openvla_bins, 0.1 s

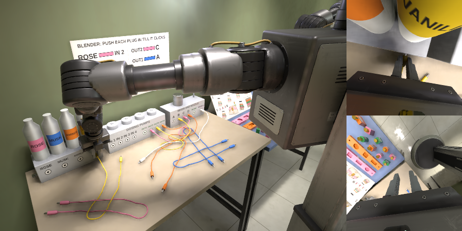R 535 -104 938, 2 89 45, 22 44 -87, 26. L -337 168 883, -19 73 65, 78 -30 56, 12. Camera 590, -2 -89 -45

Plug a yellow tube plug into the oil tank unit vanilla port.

128 128 128 128 128 128 61 126 127 130 128 128 128 1
